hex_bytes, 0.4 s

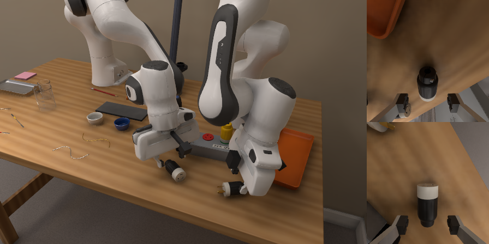R -35 542 644, 13 97 -20, -84 0 -55, 60. L 153 541 558, -24 97 -3, 14 0 -99, 60. Camera 596, 0 54 84, 100 0 0

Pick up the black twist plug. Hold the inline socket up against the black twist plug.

79E7FA95D7EE8098194008567FB96C800800800400
